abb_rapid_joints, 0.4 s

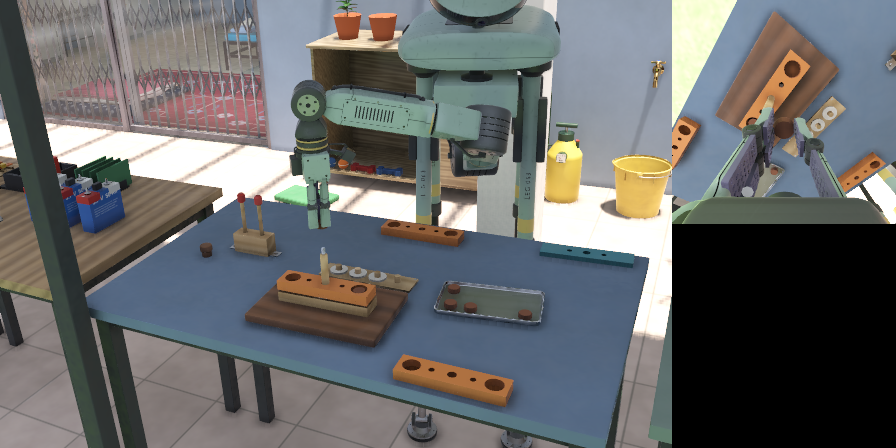R joints -12 116 79 85 -116 -102 -12, 649 -301 216, -1 0 -100, -92 -40 1, 24. Torso joints 589. Base. Camera 1984 62 826, -88 -22 -42, -21 98 -6
MoveAbsJ [-12.0,116.0,79.1,84.8,-115.9,-102.2,-11.6], vmax, fine, tool0;
g_MoveTo 24.0;
Set_torso [589.1];
Set_base [0.0,0.0,0.0];

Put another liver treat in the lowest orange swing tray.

MoveAbsJ [-2.3,110.8,85.2,80.1,-109.8,-97.9,-7.4], vmax, fine, tool0;
g_MoveTo 22.0;
Set_base [-0.2,-0.1,0.0];
